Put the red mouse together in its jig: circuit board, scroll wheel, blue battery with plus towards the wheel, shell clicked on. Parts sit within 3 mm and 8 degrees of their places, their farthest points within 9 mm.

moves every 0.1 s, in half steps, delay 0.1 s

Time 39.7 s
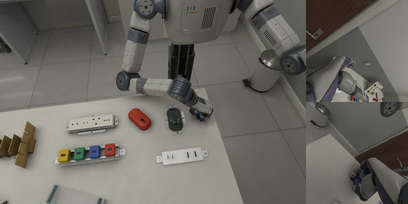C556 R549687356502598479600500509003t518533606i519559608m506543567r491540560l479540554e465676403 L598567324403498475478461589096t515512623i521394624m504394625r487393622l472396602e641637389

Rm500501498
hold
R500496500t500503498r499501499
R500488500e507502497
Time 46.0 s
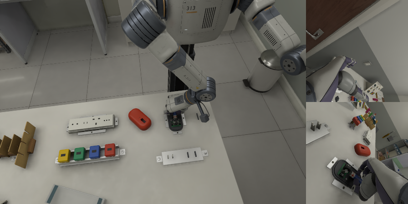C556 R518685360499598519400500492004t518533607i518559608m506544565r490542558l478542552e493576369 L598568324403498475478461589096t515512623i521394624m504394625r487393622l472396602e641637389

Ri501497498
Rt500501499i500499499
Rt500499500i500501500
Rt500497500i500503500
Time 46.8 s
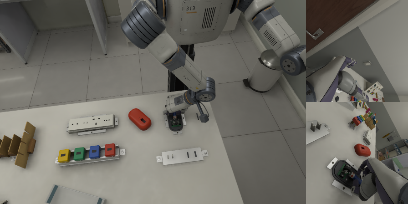C556 R518684360499598518400500492007t518530607i518563607m506543567r490541559l478541553e493576369 L598568324403498475478461589096t515512623i521394624m504394625r487393622l472396602e641637389

R499494498m500500505r500498503l500500503e486508498
R499490498r500500502l501500502e481506498
R499486498m500500502r500500502e481504498
R500486500r500500502e481504498
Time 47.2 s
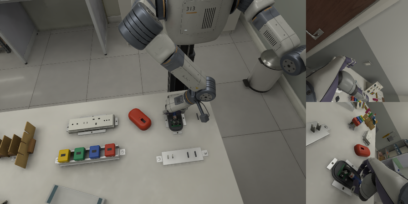C556 R518683360499598518400500492008t518531606i518563608m506543573r490539563l478540558e490577369 L598567324403498475478461589096t515512623i521394624m504394625r487393622l472396602e641637389

R500490500m500500501r500500502l500500501e481506498
R500494500
Rr500501501l500499501
Rr500501501
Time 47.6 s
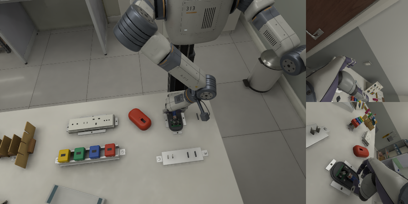C556 R518681360499598518400500492007t518531606i518563608m506543574r490539565l478539559e487578369 L598567324403498475478461589096t515512623i521394624m504394625r487393622l472396602e641637389

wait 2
Rt500505500i500495500
hold
Ri500495500
Ri501495500
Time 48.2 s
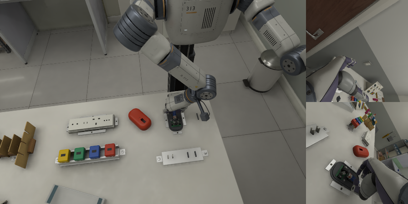C556 R518681360499598518400500492001t518535606i518559608m506543574r490540566l478539560e487578369 L598567324403498475478461589096t515512623i521394624m504394625r487393622l472396602e641637389

Rt500501500i501495500
Rt499500500i501495500
Rt500498500i500499500
Rt500504497i500495497m500500499r500500499l501500499
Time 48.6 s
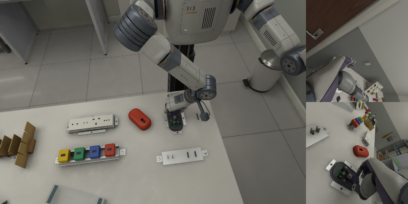C556 R518681360499598518400500492000t518536607i519553608m506543574r490540566l478539560e487578369 L598567324403498475478461589096t515512623i521394624m504394625r487393622l472396602e641637389

R500502500t500504500i500498500m499500500r500500501l501500500
R500504500e494512496
R500508500t500503501m500500501r500500501e490520494
R500514500t500504500i500499500e489526492
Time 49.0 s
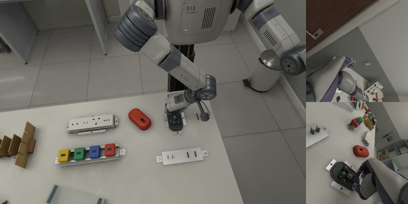C556 R518682360498598519400500492000t517539607i519552608m506543574r490540566l479539560e486580368 L598568324403498475478461589096t515512623i521394624m504394625r487393622l472396602e641637389

R500518500t500503498i500497498r500500499e491528491
R500522500t501506496i501493496m500500497r500500497l500500498e491530491
R500526500t502509495i502490495e491532491
R502530499t502514492i503486492m500500497r500500497l501500497e496534491
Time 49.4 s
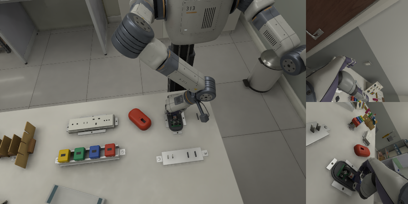C556 R518684360498598518400500492000t517541605i519551606m506543573r490540565l479539558e484585367 L598567325403498475478461589096t515512623i521394624m504394625r487393622l472396602e641637389

R502532499t502515492i503485492m500500497r500500497e498532492
R501534497m500500497r500500497l501501497e501530493
R501536497i503485493m500500497r500500497
Rm500500497r500500497l500500498
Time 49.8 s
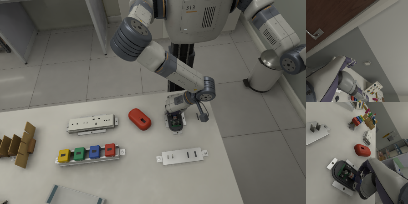C556 R518685360498599517400500493000t517541603i520552605m506543569r490540561l479539555e483587366 L598567326403498475478462590096t515512623i521394624m504394625r487393622l472396602e641637389

R501534497m500500497r500501497l500500498
Ri503485494m500500497l500500498
Rm500500497r500501498l500501498
hold
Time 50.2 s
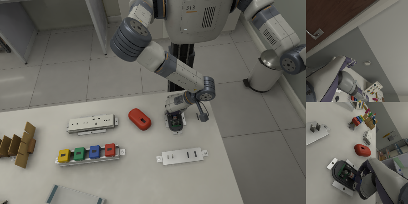C556 R518685360499599516400500493000t517541603i520552604m507543565r490541558l479540553e483587366 L598567326403498475478462590096t515512623i521394624m504394625r487393622l472396602e641637389

R501528497t502511495i502489496m500500501r499500500l500500501
R501518497t501503500i500498500m500498503r500498503l500499503
R501500497t500496503i499505503m500500506r500499505l500499507
R501480497t500494503i499507503m500500505
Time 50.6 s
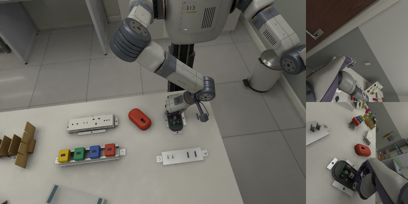C556 R518685360499598517400500492000t517541604i519552605m507542567r490539560l478539555e482586366 L598567325403498475478461589096t515512623i521394624m504394625r487393622l472396602e641637389

R501458497t500494503i499506503r500500503
R501446502t500497501m500500502r500500502
R500454504m500500502r500500502l501500501
R499470503m500500502r500500502
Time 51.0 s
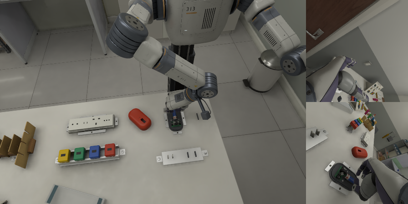C556 R518676360499598518400500492000t517535606i519558608m507543571r490540564l479539559e480581368 L598567325403498475478461589096t515512623i521394624m504394625r487393622l472396602e641637389

R499486498m500500502
Rm500500502r500501502
Rm500501502
hold
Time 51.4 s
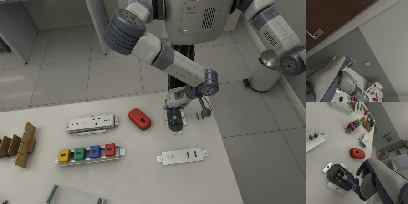C556 R518674360499598519400500492001t517535606i518558608m507543574r490540566l479539560e479580369 L598568324403498475478461589096t515512623i521394624m504394625r487393622l472396602e641637389

R501500502
hold
hold
Rt500498503i499503504
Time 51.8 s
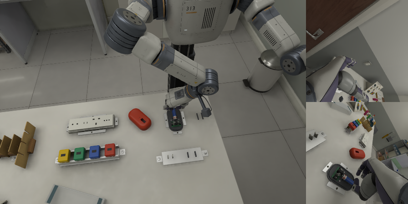C556 R518674360499598518400500492001t517535606i518558608m507543574r490540566l479539560e480580369 L598567325403498475478461589096t515512623i521394624m504394625r487393622l472396602e641637389

Rt500488512i497516514
Rt501474518i496533517
Rt500464513i498538510
Rt499467504i500529500
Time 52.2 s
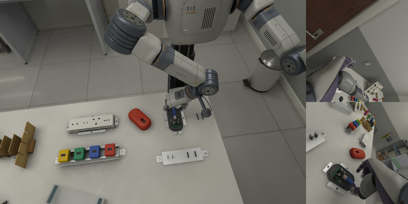C556 R518674360499598518400500492044t518509624i514592626m507544574r490540566l479539560e480580369 L598567324403498475478461589096t515512623i521394624m504394625r487393622l472396602e641637389

Rt498480499i501514498
Rt498490499
hold
hold
R491496500500496500500t500502500i500496501
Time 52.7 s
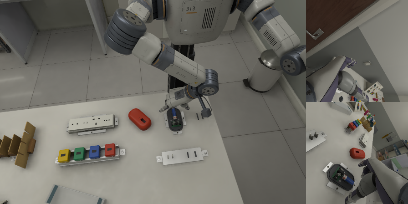C556 R518674360499598518400500492071t516488623i515606624m507544574r490540566l479539560e480580369 L598567324403498475478461589096t515512623i521394624m504394625r487393622l472396602e641637389

R479492497500490500500t500511501i500484502
R459486493500478500500t500512502i500488502e467478514
R440482491503468501500t500511502i500490502m500500499r500500499l500500499e451470522
R422482491503458501500t499504500i499497500m499500500r499500500l499500500e422484527
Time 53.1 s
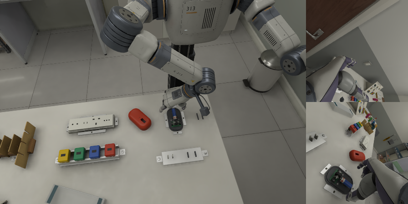C556 R513672359497598518402500482054t516499625i515592626m507544574r490540566l479539560e473576371 L598568324403498475478461589096t515512623i521394624m504394625r487393622l472396602e641637389

R411486490501454502500t499502499i499499499l500500501e395506531
R405496488500450500500i500501499l500500501e379526539
R407506487500452500500t500503500i501498500l501500500e378540546
R417514489501456502500t501516500i501485500m501500498r500500498l500500498e386550549
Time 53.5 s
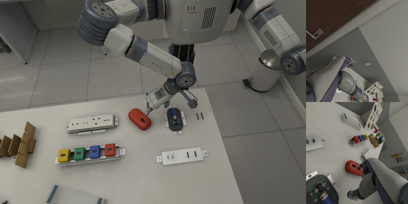C556 R494670356491598517413500451050t515502624i515590626m506544574r490540566l478539560e450580379 L598568324403498475478461589096t515512623i521394624m504394625r487393622l472396602e641637389

R429516492501462502500t500506500i500496500m501500500r500500499l500500499e402554550
R451516495501472502500t500497500i500505500r501500500e431544540
R469510495498482501500m500500501l501500501e458528529
R486506498498492501500r500500501e480514514
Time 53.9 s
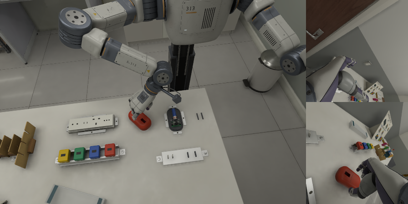C556 R481673355486598515428500431043t515507625i515588626m507543574r490540565l478539559e434589387 L598567325403498475478461589096t515512623i521394624m504394625r487393622l472396602e641637389

hold
hold
hold
hold
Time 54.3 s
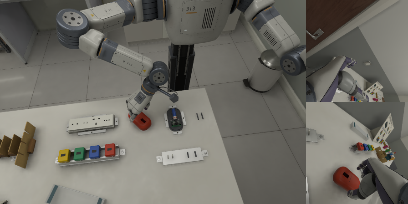C556 R480673355485598514429500430048t515504625i515590626m506544574r490540566l479539560e433590388 L598568324403498475478461589096t515512623i521394624m504394625r487393622l472396602e641637389

R500504500
R499510498
R499518498
R500524500e499522494
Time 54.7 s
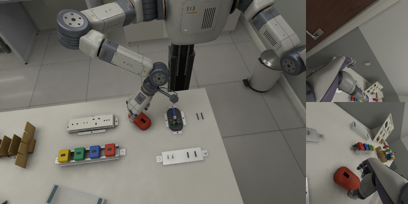C556 R480675354485598514429500430048t515504625i515590626m506544574r490540566l479539560e434591387 L598567324403498475478461589096t515512623i521394624m504394625r487393622l472396602e641637389

R500528500e497530495
R498528501e500530496
R498524501e500518496
R500518500e498510496
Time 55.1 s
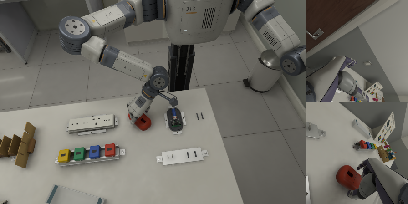C556 R479680355485598515429500430048t515504625i515590626m506544574r490540566l479539560e433596386 L598568324403498475478461589096t515512623i521394624m504394625r487393622l472396602e641637389

R500512500e503508496
R500508500
R500504500
hold
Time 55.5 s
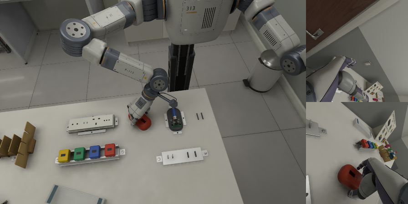C556 R480682355485598514429500430048t515504625i515590626m506544574r490540566l479539560e434597386 L598567324403498475478461589096t515512623i521394624m504394625r487393622l472396602e641637389

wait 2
Rt500511500i500491500
hold
Ri500491500
Rt500499500i500501500
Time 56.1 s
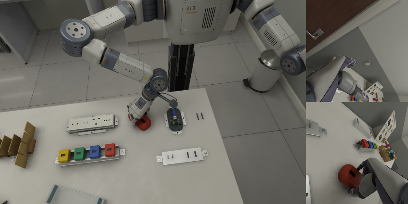C556 R479682355485598514429500430039t515510625i515585626m506544574r490540566l479539560e434597386 L598567324403498475478461589096t515512623i521394624m504394625r487393622l472396602e641637389

Rt500504500i500496500m500500498r500500498l500500498
Rt501510499i501491499m500500497r500500497
Ri501490499m500500497r500500497l501500497
Rt501513499i501487499m500500497r500500497
Rt501514499i501486499m500500497r500500497l501500497
Rt500514499m500500497r500500497
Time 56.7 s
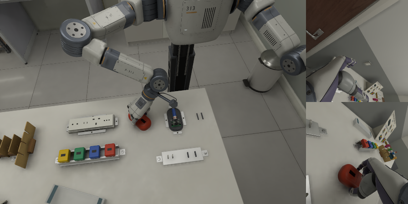C556 R480682355485598514429500430036t515512625i515583626m507544569r490540562l479539556e434597386 L598567324403498475478461589096t515512623i521394624m504394625r487393622l472396602e641637389

Rm500500497r500500497l500500498
Rm500500497r500501497l500500498
R500496500
R500488500m500500497r500501498l500501498
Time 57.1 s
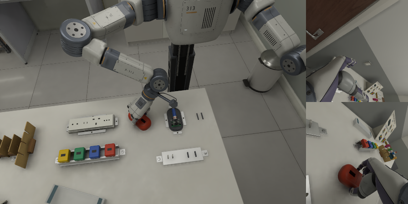C556 R479682355485598515429500430036t515512625i516583626m507544566r490540558l479539553e434597386 L598568324403498475478461589096t515512623i521394624m504394625r487393622l472396602e641637389

R502478499
R504468500500502500500
R515462499500508500500t502513499m500501499r499501499l500501499
R530460499500516500500
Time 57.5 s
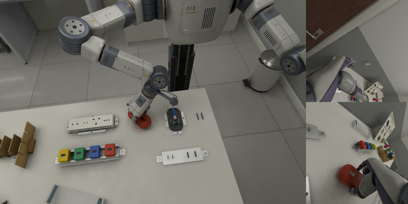C556 R481676355486598515427500431036t515512625i516583626m507544563r490541557l479541552e434594386 L598567324403498475478461589096t515512623i521394624m504394625r487393622l472396602e641637389

R550466498500526500500
R570472497500534500500r500502499l500501499e569488449
R583480498501540502500e589488441
R588488498503542501500e600482445
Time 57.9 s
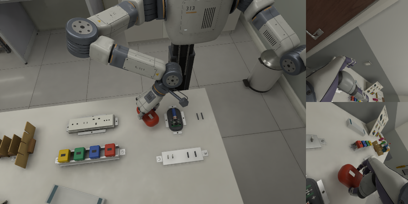C556 R494670354489598517414500449037t516512625i516583626m507545563r490543556l478542551e447592377 L598568324403498475478461589096t515512623i521394624m504394625r487393622l472396602e641637389

R590494499502544499500e604478452
R588498498499542498500e604472463
R580502499500540500500e593486471
R568504498500534500500e577492480
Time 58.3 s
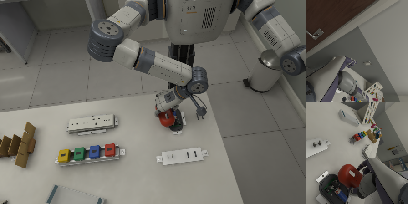C556 R512670354495598520403499477037t516512625i516582626m507545563r490543556l478542550e468588369 L598568324403498475478461589096t515512623i521394624m504394625r487393622l472396602e641637389

R550506498502526499500e558492487
R530504499499516498500t500514498e539490494
R513502500e517494498
hold
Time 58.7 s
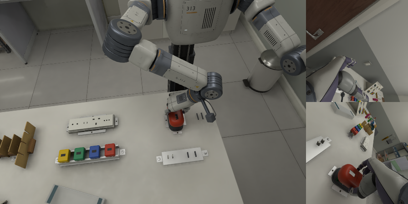C556 R520671354498598520400500490036t515512624i516583626m507545563r490543556l478542550e477586367 L598568324403498475478461589096t515512623i521394624m504394625r487393622l472396602e641637389

hold
hold
hold
hold
hold
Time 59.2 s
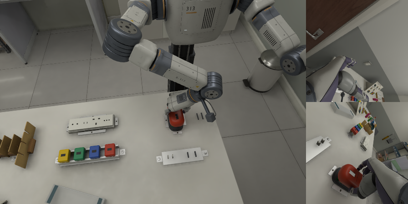C556 R520671354498598520400500490036t515512624i516583626m507545563r490543556l478542550e476586367 L598568324403498475478461589096t515512623i521394624m504394625r487393622l472396602e641637389

hold
R498506501
R498512501503502501500
R500522500
R500530500
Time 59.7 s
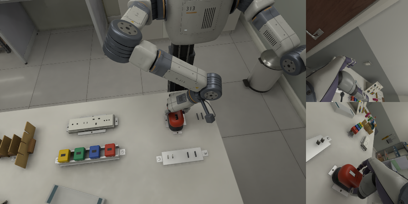C556 R519673354498598521400500491036t515512624i516583626m507545563r490543556l478542550e477588367 L598567324403498475478461589096t515512623i521394624m504394625r487393622l472396602e641637389

R500534500500502500500
R500532500
R500526500
R500524500
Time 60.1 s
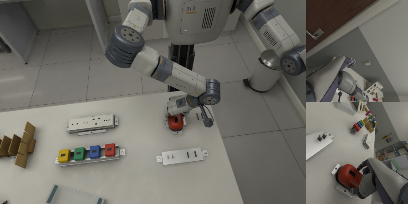C556 R519679354498598521400500492037t515512624i516583626m507545563r490543556l478542550e478592365 L598568324403498475478461589096t515512623i521394624m504394625r487393622l472396602e641637389

R500516500
R500510500
hold
hold
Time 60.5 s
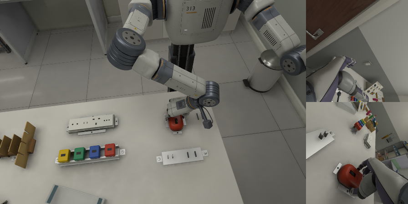C556 R520681354498598521400500492037t515512624i515583626m507545563r490543556l478542550e478593365 L598567325403498475478461589096t515512623i521394624m504394625r487393622l472396602e641637389

hold
R499500498
hold
hold
R500502500
R500500500
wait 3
Rt502513499i500487499
Rt501506500i500494500
